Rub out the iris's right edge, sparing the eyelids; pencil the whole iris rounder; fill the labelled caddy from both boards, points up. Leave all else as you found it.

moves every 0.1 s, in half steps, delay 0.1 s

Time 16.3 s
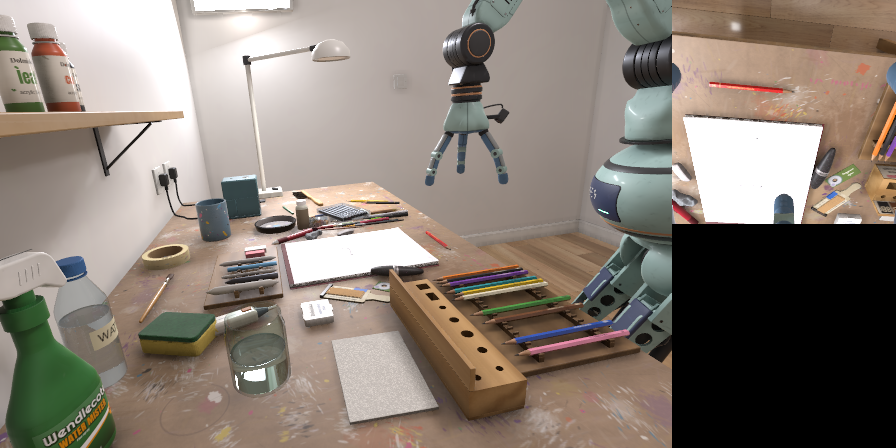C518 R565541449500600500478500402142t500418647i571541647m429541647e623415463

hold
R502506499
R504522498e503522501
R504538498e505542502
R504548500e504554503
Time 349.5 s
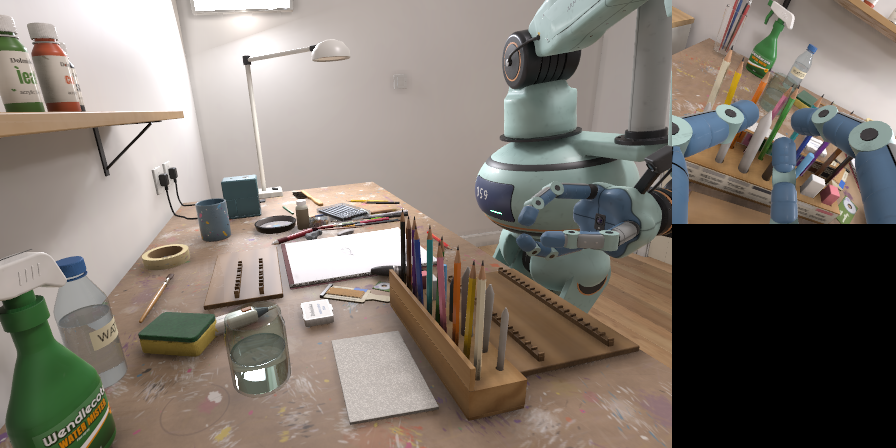C518 R556541355402502480480503598024t500471646i513507646m487508647e609455382

Rt500497500i505503500m496502499
Ri506503501m495503500
Rm495503500
hold
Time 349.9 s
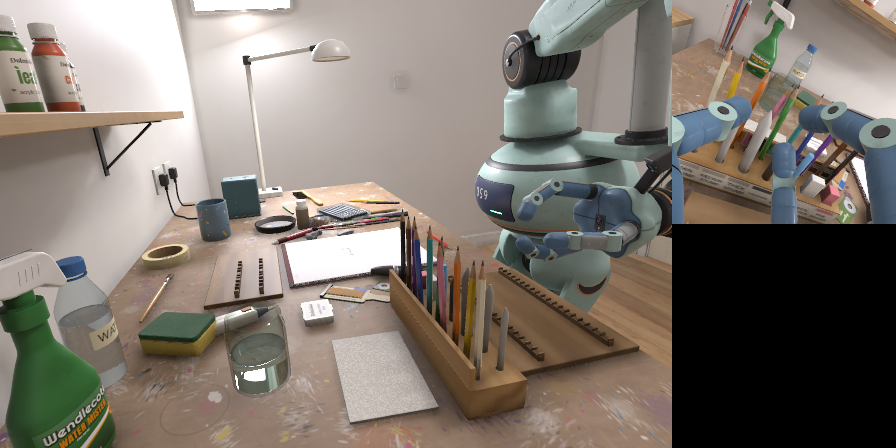C518 R556541355402502480480503598034t500466647i519511646m482510646e609455382

hold
hold
hold
hold
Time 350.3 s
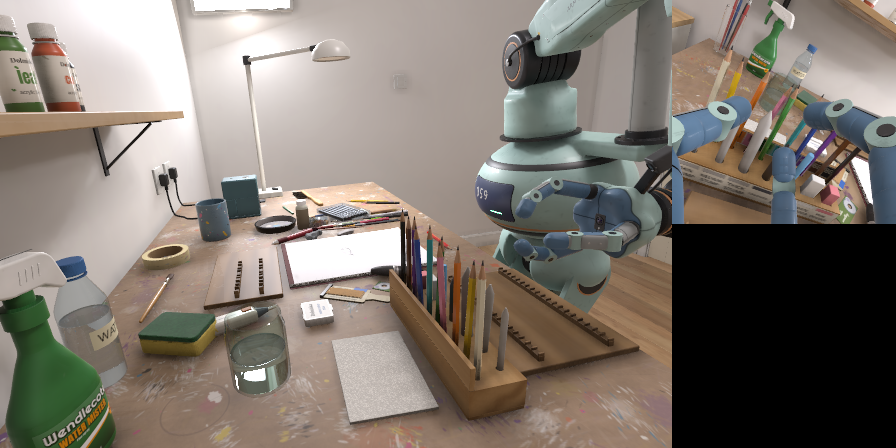C518 R556541355402502480480503598039t500466647i521512646m479512646e609455382

hold
hold
hold
hold
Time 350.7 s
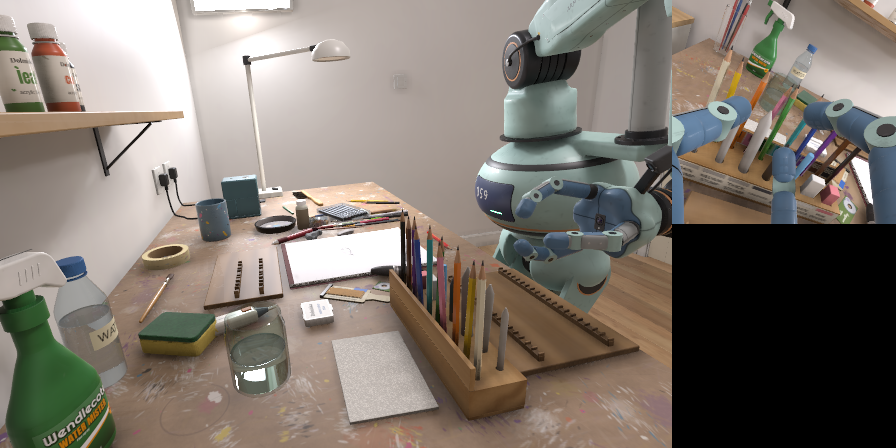C518 R556541355402502480480503598039t500466647i521512646m478512646e609455382

done
